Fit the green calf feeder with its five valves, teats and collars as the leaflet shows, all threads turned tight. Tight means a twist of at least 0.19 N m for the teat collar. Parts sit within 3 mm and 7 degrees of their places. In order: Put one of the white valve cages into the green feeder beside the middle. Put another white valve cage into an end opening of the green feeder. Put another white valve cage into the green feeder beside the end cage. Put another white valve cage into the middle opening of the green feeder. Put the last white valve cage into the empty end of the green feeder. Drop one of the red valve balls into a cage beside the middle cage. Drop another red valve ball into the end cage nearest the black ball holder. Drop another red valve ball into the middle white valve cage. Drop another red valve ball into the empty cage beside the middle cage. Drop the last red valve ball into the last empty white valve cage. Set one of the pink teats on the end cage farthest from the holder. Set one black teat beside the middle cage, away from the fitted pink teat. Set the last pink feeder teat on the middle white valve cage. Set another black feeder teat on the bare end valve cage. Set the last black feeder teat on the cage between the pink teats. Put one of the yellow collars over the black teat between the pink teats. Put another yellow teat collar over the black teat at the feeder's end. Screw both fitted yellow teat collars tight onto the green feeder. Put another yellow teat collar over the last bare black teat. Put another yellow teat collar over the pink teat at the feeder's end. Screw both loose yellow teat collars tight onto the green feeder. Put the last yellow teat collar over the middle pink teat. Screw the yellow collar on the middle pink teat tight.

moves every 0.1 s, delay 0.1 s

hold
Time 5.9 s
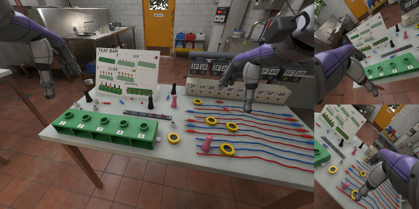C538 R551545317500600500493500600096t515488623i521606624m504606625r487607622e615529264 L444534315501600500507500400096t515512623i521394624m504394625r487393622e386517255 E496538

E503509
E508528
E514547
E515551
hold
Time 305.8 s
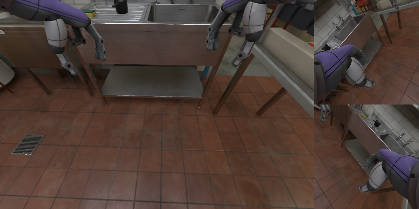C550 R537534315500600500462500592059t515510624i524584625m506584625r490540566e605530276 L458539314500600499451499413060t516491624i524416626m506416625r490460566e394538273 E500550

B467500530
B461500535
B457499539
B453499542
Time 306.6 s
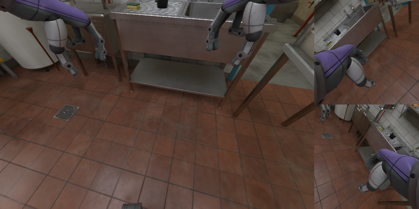C550 R537534315501600500462500592059t515510624i524584625m506584625r490540566e607530276 L458539314500600500451500413060t516491624i524416626m506416625r490460566e395538276 E500550

B435498559
B432498562
B430497564
B428497565
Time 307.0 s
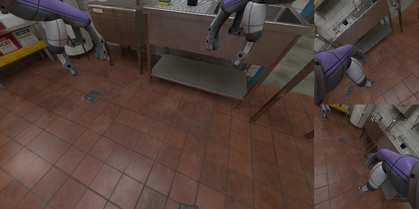C550 R537534315501600500462500592059t515510624i524584625m506584625r490540566e607530277 L458539314500600500451500413060t516491624i524416626m506416625r490460566e395538276 E500550

B425497568
B425497569
B424497570
B423496570
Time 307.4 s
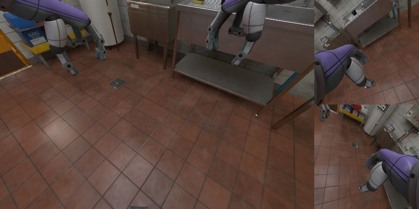C550 R537533315501600500462500592059t515510624i524584625m506584625r490540566e607530277 L458539314500600500451500413060t516491624i524416626m506416625r490460566e395538277 E500550

B420496573
B420496572
B421497572
B420497573
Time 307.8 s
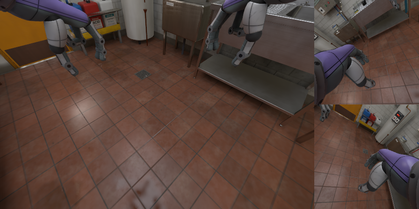C550 R537533315501600500462500592059t515510624i524584625m506584625r490540566e607530277 L458539314500600500451500413060t516491624i524416626m506416625r490460566e395538278 E500550

B422497571
B422496571
B424496569
B426497567
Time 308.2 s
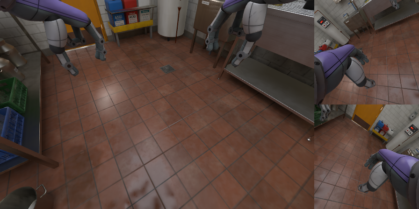C550 R537533315501600500462500592059t515510624i524584625m506584625r490540566e607530277 L458539314500600500451500413060t516491624i524416626m506416625r490460566e395538277 E500550

B427497567
B430498564
B433498561
B436498559
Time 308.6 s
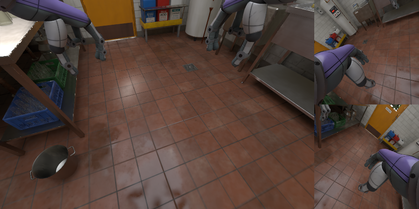C550 R537533315501600500462500592059t515510624i524584625m506584625r490540566e607530277 L458539314500600500451500413060t516491624i524416626m506416625r490460566e395538277 E500550

B437498557
B440498554
B444499550
B449499547
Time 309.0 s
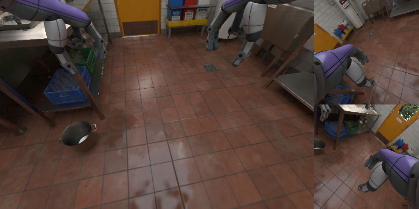C550 R537533315501600500462500592059t515510624i524584625m506584625r490540566e606530277 L458539314500600500451500413060t516491624i524416626m506416625r490460566e395538276 E500550

B453499544
B457499540
B460500536
B465500531
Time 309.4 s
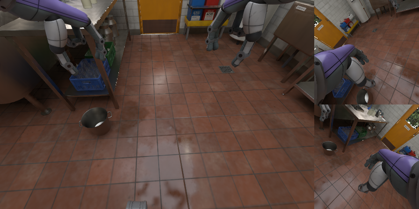C550 R537533315501600500462500592059t515510624i524584625m506584625r490540566e606530276 L458539314500600500451500413060t516491624i524416626m506416625r490460566e394538274 E500550

B470500527
B475500523
B480500519
B485500514
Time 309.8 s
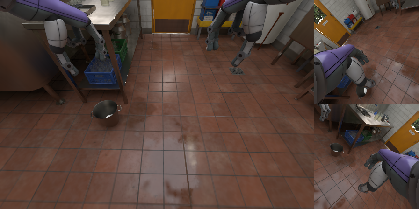C550 R537533315501600500462500592059t515510624i524584625m506584625r490540566e605530276 L458539314500600500451500413060t516491624i524416626m506416625r490460566e393538273 E500550

B490500509
B495500504
B497500501
B493500500
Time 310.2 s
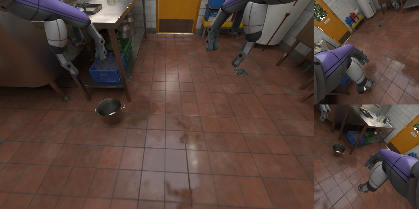C550 R537533315500600500462500592059t515510624i524584625m506584625r490540566e605530276 L458539314500600500451500413060t516491624i524416626m506416625r490460566e393538271 E500550

B486500500
B478500500
B471500500
B464500500
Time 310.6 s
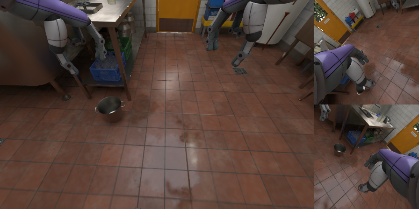C550 R537534315500600500462500592059t515510624i524584625m506584625r490540566e605530277 L458539314500600499451499413060t516491624i524416626m506416625r490460566e393538272 E500550

B458500500
B452500501
B447500501
B443500500
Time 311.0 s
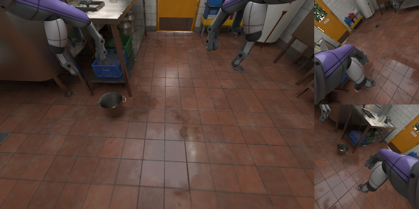C550 R537534315500600500462500592059t515510624i524584625m506584625r490540566e605530278 L458539314500600500451499413060t516491624i524416626m506416625r490460566e393538273 E500550

B437500500
B433500500
B431500500
B427500500
